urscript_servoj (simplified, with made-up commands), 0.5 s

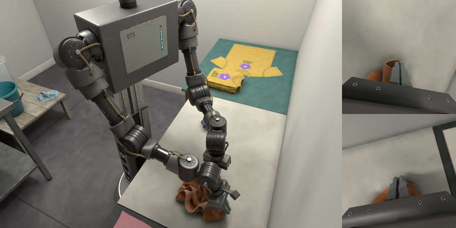R joints 26 -7 -20 60 -5 -60 5, 633 -58 855, 42 16 -90, 36 -93 0, 5. L joints 20 -4 -28 75 -29 -92 -19, 494 58 853, 10 8 -99, 97 22 12, 2. Torso joints 930. Base. Camera 820 -504 1772, -56 50 -67, 69 72 -3
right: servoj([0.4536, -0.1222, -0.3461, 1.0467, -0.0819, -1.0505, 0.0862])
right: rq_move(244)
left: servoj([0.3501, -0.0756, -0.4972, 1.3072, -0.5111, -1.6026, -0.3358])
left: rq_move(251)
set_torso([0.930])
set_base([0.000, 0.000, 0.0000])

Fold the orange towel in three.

right: servoj([0.3664, -0.0855, -0.3780, 1.3185, -0.0229, -1.0754, 0.1126])
right: rq_move(247)
left: servoj([0.3923, 0.0073, -0.7016, 1.5138, -0.5812, -1.7213, -0.3337])
left: rq_move(255)
set_base([0.000, 0.000, 0.0003])
